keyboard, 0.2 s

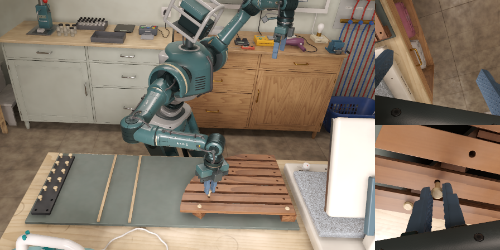R 128 859 882, 0 100 0, 90 0 44, 15. L 430 501 1388, 0 100 0, 48 0 88, 110. Base. Camera 952, 3 55 84, 100 -5 0

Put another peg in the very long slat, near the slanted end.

R> f5 x15
